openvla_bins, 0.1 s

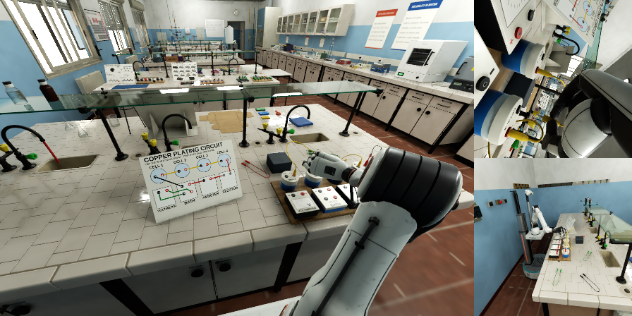R 390 17 881, 15 -30 94, -98 -16 11, 0, tips 25 53 154, 26 79 157, 9 64 90, -14 61 81, -31 59 73. Base. Camera 1599, 0 -81 -58

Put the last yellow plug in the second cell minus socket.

128 129 130 128 128 128 0 128 128 128 128 128 128 128 128 128 128 128 128 128 128 128 128 128 128
